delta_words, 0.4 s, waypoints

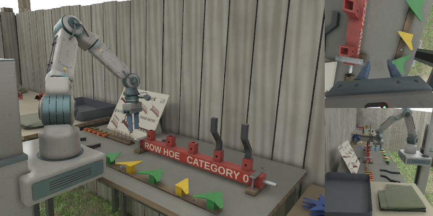R -130 395 1323, 7 99 -13, -40 -9 -91, 48. Base. Camera 552, 0 22 98, 100 -2 0

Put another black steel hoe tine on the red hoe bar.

R left 174 down 37 away 78 tipaway 4 ccw 16 tipleft 31
